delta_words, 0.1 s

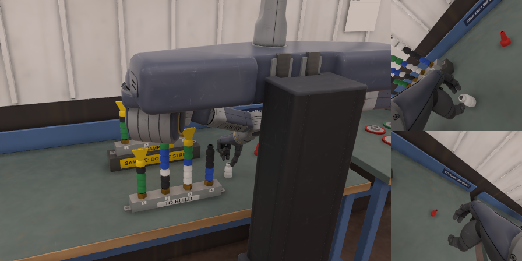R 349 504 1287, 0 100 0, -7 0 100, 38, tips 15 20 124, 24 73 125, 6 73 125, -10 40 66, -22 39 59. L 142 633 1179, -12 99 4, 46 9 -88, 31, tips 15 -23 124, 24 -69 125, 6 -69 125, -10 -41 66, -21 -39 60. Base. Camera 1555, 1 40 92, 100 -2 0

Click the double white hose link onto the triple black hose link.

R right 0t500500500i500500500m500500500r500500500l500500499 L down 15 close 7t500497500i500505500m500505500r500500499l500500500 B500500500
